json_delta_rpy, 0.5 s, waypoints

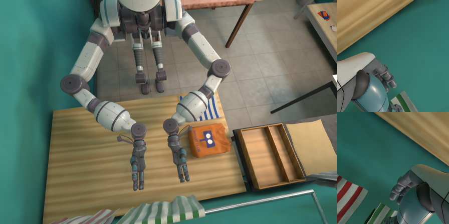R 1069 -126 1065, 74 0 68, 68 -1 -74, 40, tips 21 28 153, 30 88 154, 6 88 155. L 1069 100 1059, 74 1 68, -68 -1 74, 40, tips 21 -28 153, 30 -88 155, 6 -89 154. Base. Camera 1019 5 1814, -33 8 -94, 15 99 3

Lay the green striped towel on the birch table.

{"right": {"position": {"x": 76.3, "y": -0.1, "z": 33.5}, "rotation": {"roll": 0.0, "pitch": -2.4, "yaw": 0.3}, "thumb": {"thumb_x": 0.1, "thumb_y": -0.2, "thumb_z": 0.0}}, "left": {"position": {"x": 75.6, "y": -1.0, "z": 32.2}, "rotation": {"roll": 0.2, "pitch": -2.5, "yaw": 0.0}, "thumb": {"thumb_x": 0.1, "thumb_y": 0.2, "thumb_z": 0.0}}, "base": {"forward": 0.1, "left": 0.0, "turn_left": 0.0}}
